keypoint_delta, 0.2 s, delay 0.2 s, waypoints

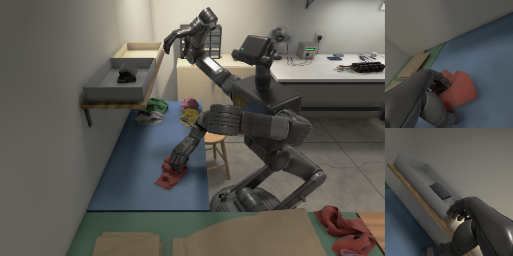R -80 317 1116, -36 92 -16, -85 -39 -36, 62, tips 15 8 124, 21 85 125, 4 85 125, -12 86 121, -27 88 110. L -59 717 798, -14 98 -13, 72 19 67, 54, tips 15 -13 124, 21 -82 125, 4 -82 125, -12 -80 121, -28 -82 109. Base. Camera 1538, 0 55 84, 100 0 0

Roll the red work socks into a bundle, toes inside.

R499500500505502501496499499i500501499m500500501r500500500l500500499 L499503498482499483503499503t501490499i500506499m500503500r500504500l500503500 B500500500
